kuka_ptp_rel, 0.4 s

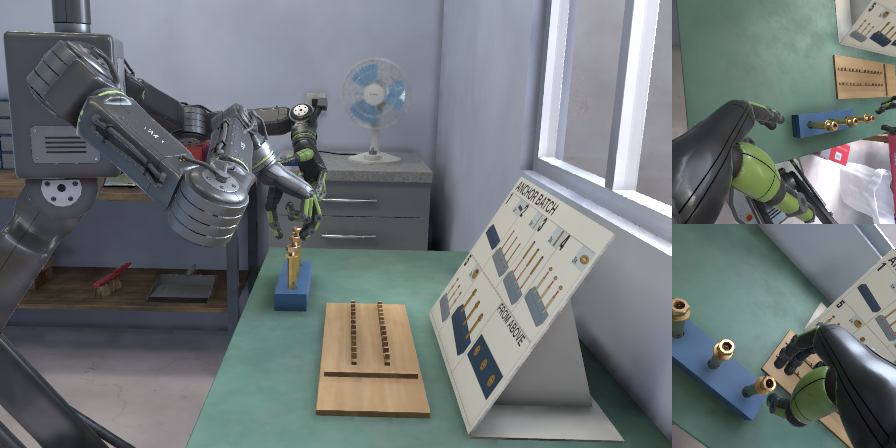R joints 48 42 -62 134 29 -101 76, 398 -133 146, -1 1 -100, 100 -7 -1, 30, tips 14 25 124, 24 69 125, 6 69 125, -10 41 66, -21 40 59. L joints 55 47 -50 77 110 -86 38, 466 183 189, -65 -67 -36, -68 31 66, 96, tips 15 12 123, 23 -106 124, 6 -106 125, -10 -40 66, -21 -39 60. Torso joints 439. Base. Camera 186 -1312 441, 24 94 -23, 97 -24 2

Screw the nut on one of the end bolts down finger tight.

R: PTP_REL {A1 2.08, A2 0.22, A3 0.30, A4 0.67, A5 2.33, A6 -1.13, A7 0.48}
R: GRIP(30.1)
R: SET_little({little_x -0.8, little_y -1.1, little_z 0.4})
L: PTP_REL {A1 -0.05, A2 0.00, A3 0.00, A4 -0.01, A5 -0.02, A6 0.03, A7 -0.04}
